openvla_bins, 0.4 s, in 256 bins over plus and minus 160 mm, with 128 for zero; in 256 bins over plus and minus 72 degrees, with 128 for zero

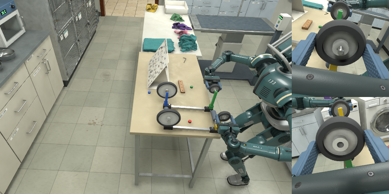R 490 -66 1449, -4 65 -76, -100 -5 1, 78. L 478 123 1236, 5 -65 75, 100 6 -1, 78. Base. Camera 1882, 4 -75 -66

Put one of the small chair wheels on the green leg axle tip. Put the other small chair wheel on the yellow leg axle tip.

127 134 122 128 128 128 159 128 128 128 128 128 128 158 128 128 128
